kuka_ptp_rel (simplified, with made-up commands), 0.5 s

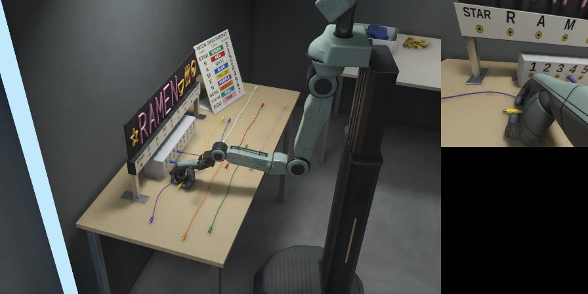R joints 4 2 98 1 -52 40, 655 8 849, 31 39 -87, 82 -57 4, 10, tips 22 36 129, 23 77 131, 8 52 89, -14 48 80. Torso joints 705. Base. Camera 323 1687 2305, 7 -81 -59, -100 -9 0

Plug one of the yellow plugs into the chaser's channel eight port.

PTP_REL {A1 0.00, A2 0.04, A3 -0.21, A4 0.00, A5 0.15, A6 0.00}
GRIP(2.6)
SET_thumb({thumb_x 0.5, thumb_y 4.7, thumb_z 0.0})
SET_index({index_x 1.5, index_y -6.7, index_z 0.2})
